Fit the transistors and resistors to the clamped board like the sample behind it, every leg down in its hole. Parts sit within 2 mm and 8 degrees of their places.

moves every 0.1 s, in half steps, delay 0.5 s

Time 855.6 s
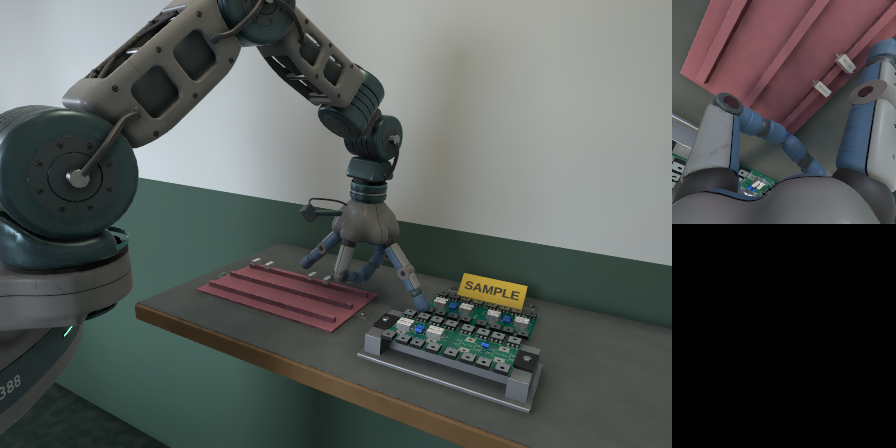C516 R512582435496600503559500581001t500490628i621500641m500511627r382500643e472478391

R555492413500566500500
R555498411500568500500
R555500411500570500500
R555500413500570500500
R555500413500568500500
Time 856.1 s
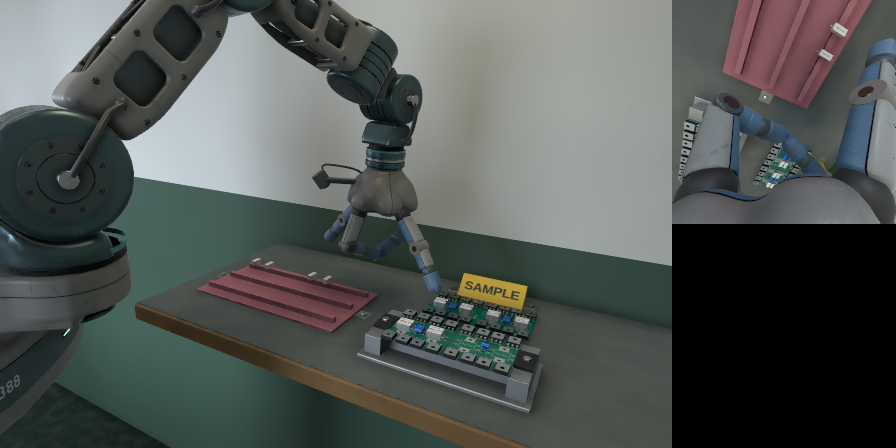C516 R519568424498600504581500559001t500490628i621500641m500511627r382500643e470472381

R555506413500562500500
R553512415500556500500
R545524430500544500500
R534534449498532498500
R520540470498522498500
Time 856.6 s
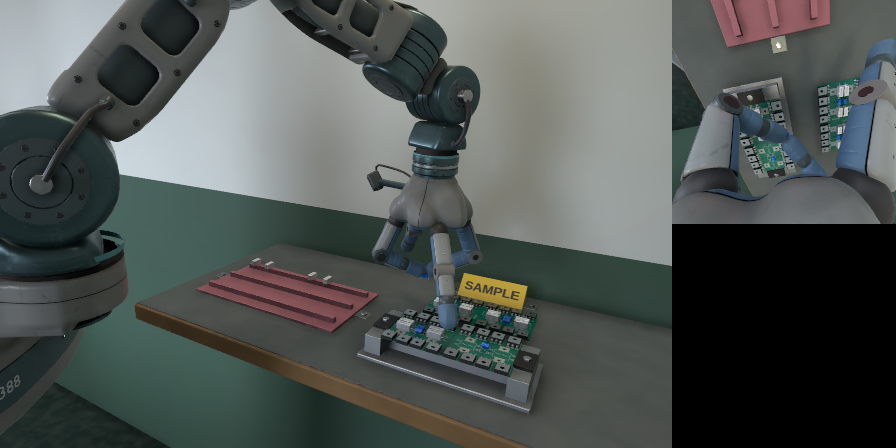C516 R534567401500600505600500499001t500490628i621500641m500511627r382500643e475471370

R509540485500514500500
R504530494
R500518498
hold
R498502502
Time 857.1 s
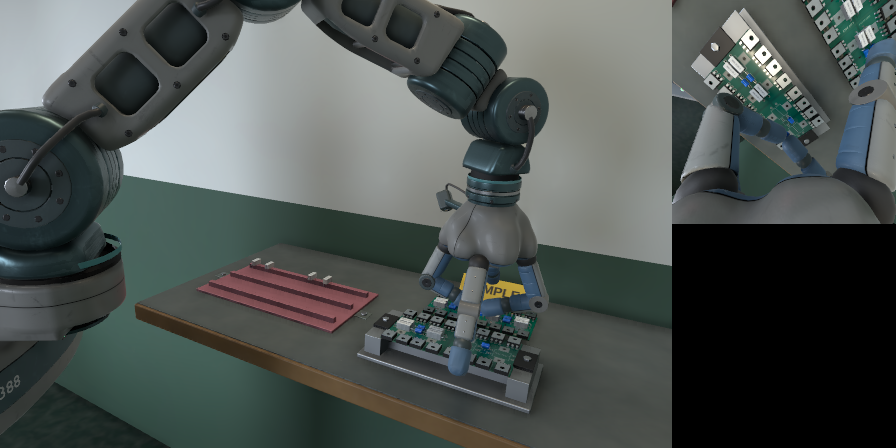C516 R547572381502600504589500454001t500490628i621500641m500511627r382500643e483476362

hold
hold
R500506500
R500510500
R500510500
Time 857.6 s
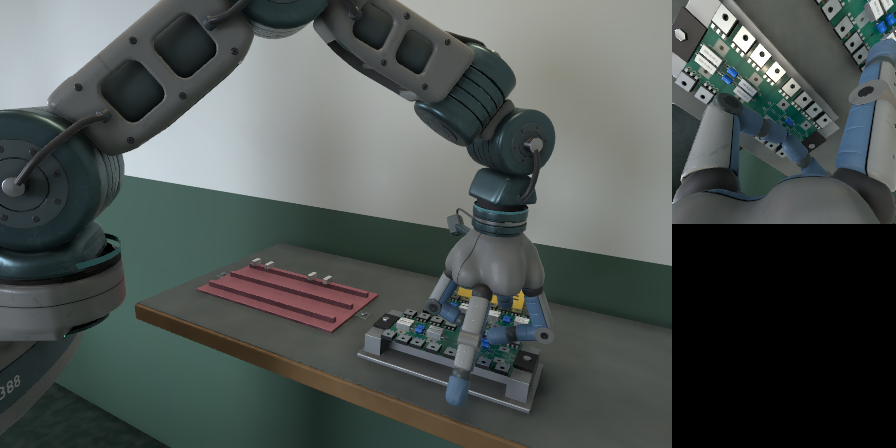C516 R548579379502600504586500449001t500490628i621500641m500511627r382500643e485478361

R500506500
R500506500
R500506500
hold
hold
hold
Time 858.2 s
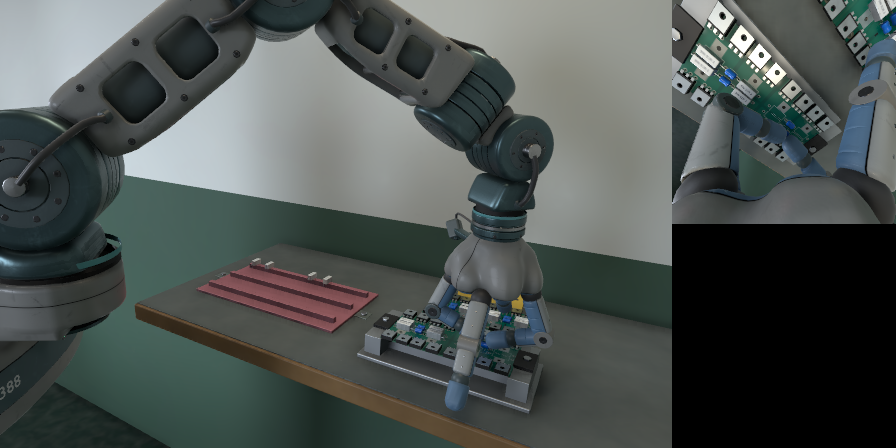C516 R548581379502600504586500449001t500490628i621500641m500511627r382500643e486479362

R500502500
Rm500499500
R500502500m500499500
Rt500499500m500501500
Rt500496500m500504500
